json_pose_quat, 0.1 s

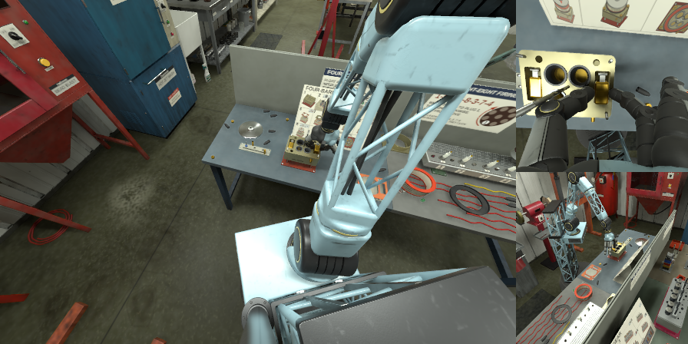R 516 -235 953, 23 -15 -96, -49 -87 2, 24, tips 0 -25 176, 30 108 170, 0 22 178, -30 107 171. Base. Camera 9 188 1614, 54 -12 -83, -22 -98 0
{"arm": {"position": [0.516, -0.235, 0.953], "rotation": [0.042, 0.959, -0.248, 0.131], "gripper": 0.024, "thumb": [0.000, -0.025, 0.176], "index": [0.030, 0.108, 0.170], "middle": [0.000, 0.022, 0.178], "ring": [-0.030, 0.107, 0.171]}, "base": [0.000, 0.000, 0.000]}

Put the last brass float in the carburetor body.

{"arm": {"gripper": 0.026, "thumb": [0.000, -0.027, 0.176], "middle": [0.000, 0.023, 0.178], "ring": [-0.030, 0.106, 0.172]}}
